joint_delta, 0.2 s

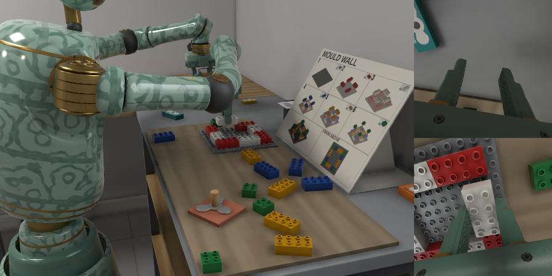R joints 95 2 -72 73 121 -130 -57, 560 27 63, 0 1 -100, 15 99 1, 30. L joints 106 48 -80 91 134 -124 -12, 576 284 111, 0 -1 -100, 99 -14 1, 41. Torso joints 187. Base. Camera 63 -1149 459, 32 88 -34, 93 -35 -3

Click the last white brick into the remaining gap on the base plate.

R498502497510491502503471 B500500500
